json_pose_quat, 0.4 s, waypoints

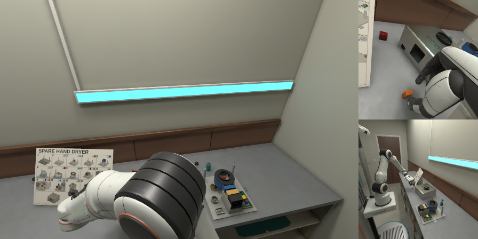R 496 285 77, 13 3 -99, 59 -80 5, 22, tips 21 36 176, 21 96 178, 9 62 105, -14 57 94, -31 55 85. Base. Camera 30 136 776, 86 -21 -47, -24 -97 0
{"arm": {"position": [0.496, 0.285, 0.077], "rotation": [0.006, 0.947, 0.313, 0.069], "gripper": 0.022, "thumb": [0.021, 0.036, 0.176], "index": [0.021, 0.096, 0.178], "middle": [0.009, 0.062, 0.105], "ring": [-0.014, 0.057, 0.094], "little": [-0.031, 0.055, 0.085]}, "base": [0.000, 0.000, 0.000]}

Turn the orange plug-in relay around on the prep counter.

{"arm": {"position": [0.494, 0.285, 0.083], "rotation": [-0.006, 0.854, 0.514, 0.078], "index": [0.021, 0.097, 0.177], "little": [-0.030, 0.055, 0.085]}}
